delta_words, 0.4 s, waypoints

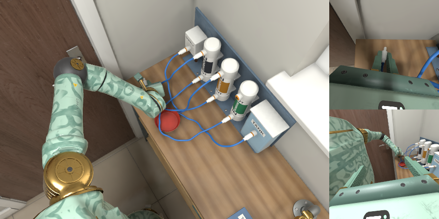R 103 736 -71, -61 7 79, 79 -3 61, 110. L -136 1053 558, -20 66 73, 96 -1 28, 14. Base. Camera 1103, -5 92 39, 100 6 0

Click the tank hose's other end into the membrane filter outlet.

R right 0 L right 56 up 134 away 1 tipaway 1 cw 17 tipright 9 close 14 B500500500
